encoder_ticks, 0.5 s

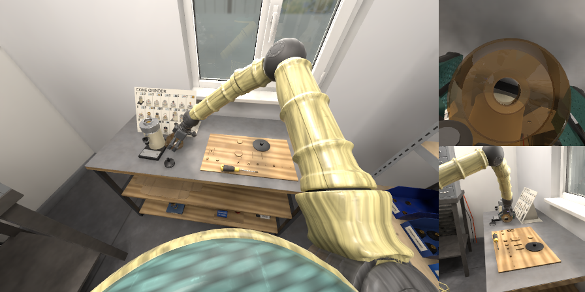R joints 114 15 39 92 -33 -15 142, 838 77 45, 22 53 -82, -93 37 -1, 112. Torso joints 614. Camera 129 -22 665, 69 -18 -70, -26 -97 0
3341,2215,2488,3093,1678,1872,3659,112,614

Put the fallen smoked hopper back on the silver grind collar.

3353,2221,2487,3102,1682,1868,3658,103,614
